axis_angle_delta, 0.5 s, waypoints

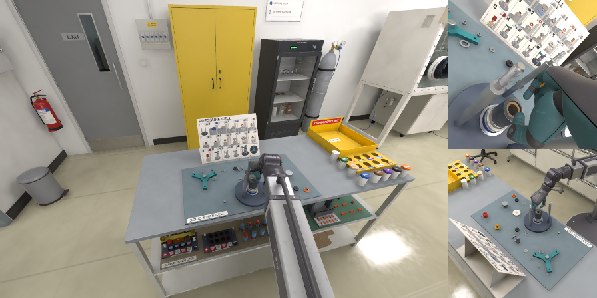R 701 55 126, 4 -3 -100, 98 21 4, 9, tips 18 28 104, 17 70 106, 7 33 77, -8 29 70, -18 31 62. Base. Camera 42 176 757, 82 4 -57, 5 -100 0

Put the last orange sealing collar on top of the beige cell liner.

position: 0.2 -2.4 10.4; rotation: -0.20 -0.30 0.93 0.5; gripper: 2.0; thumb: -0.1 -0.7 0.1; index: 0.0 0.6 -0.1; middle: -0.1 0.3 0.9; ring: -0.1 0.1 0.6; little: 0.0 0.2 0.8
base: 0.0 0.0 0.0
